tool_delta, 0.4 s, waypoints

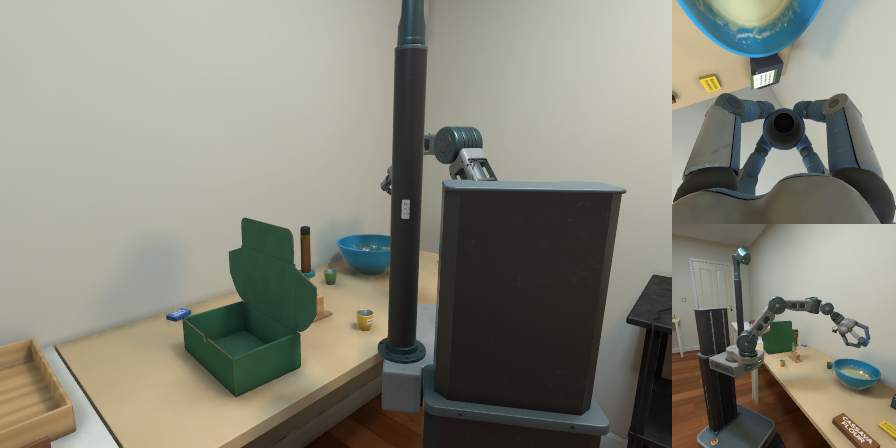R 244 179 1534, 5 63 78, -5 -78 63, 41, tips 0 -30 156, 30 0 157, 0 30 157, -30 0 157. Base. Camera 504, 0 20 98, 100 0 0

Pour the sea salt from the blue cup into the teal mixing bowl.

R402475424514484585485t500506498i492499497m498490496r512499495 B500500500
